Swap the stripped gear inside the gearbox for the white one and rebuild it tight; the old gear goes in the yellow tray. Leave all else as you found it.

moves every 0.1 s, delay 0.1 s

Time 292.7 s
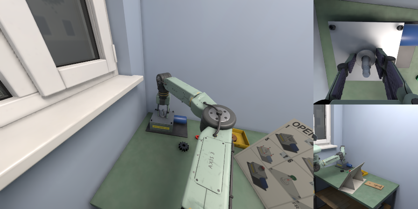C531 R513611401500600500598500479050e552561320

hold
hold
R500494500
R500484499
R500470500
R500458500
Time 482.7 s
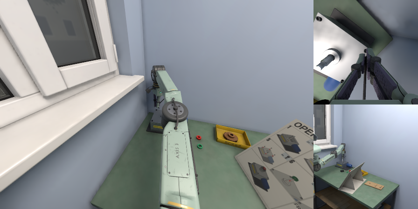C531 R504604420497600502460497592003e518564332

R501502501500500499500
R501503501
R500504500
R500504500
R500503500
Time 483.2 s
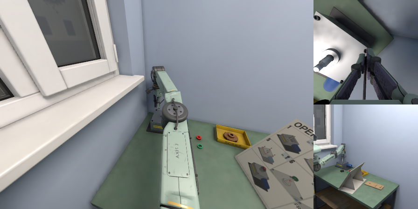C531 R504605420498600502460497592003e519565332

R500502500
hold
hold
hold
R500500499500512501500
R500500499500525501500
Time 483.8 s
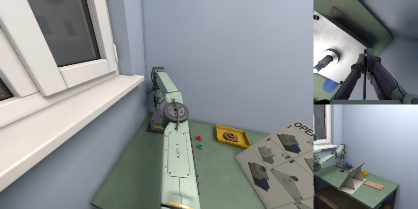C531 R504606420498600502460497592003e519565332

R501500498499532501500
R500500498499530500500
R500500499499519500500
R500500500500507500500
hold
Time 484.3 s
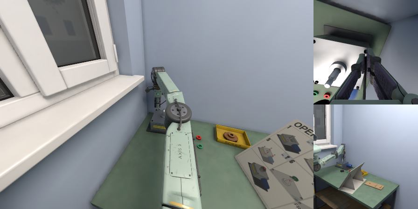C531 R504606419498600502503498600003e522565332

hold
R500500499499520501500
R500500498499540501500
R499500497499549501500
R499500497499545501500
